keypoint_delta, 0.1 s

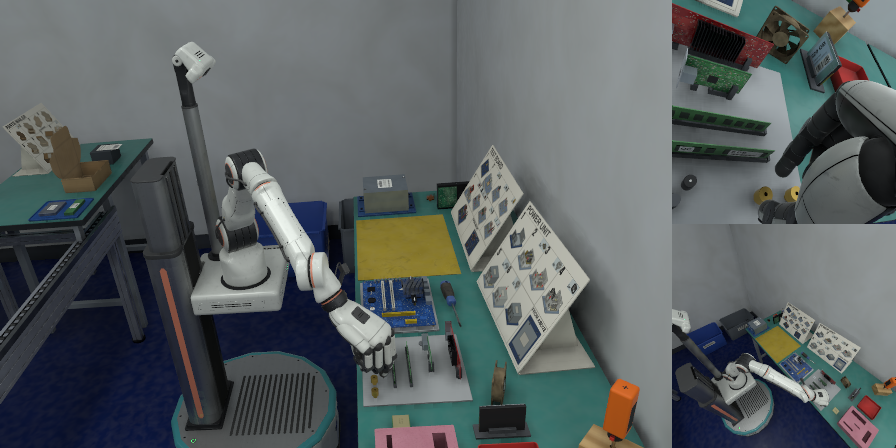R 4 994 1142, 0 100 0, 86 0 -51, 15, tips 21 41 177, 22 92 178, 8 62 106, -14 58 94, -30 55 85. Base. Camera 1048, -4 46 89, 100 9 0

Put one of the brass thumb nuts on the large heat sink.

R500522500504500498496500502t500501500i500500500m500500500r500500500l501500499 B500500500
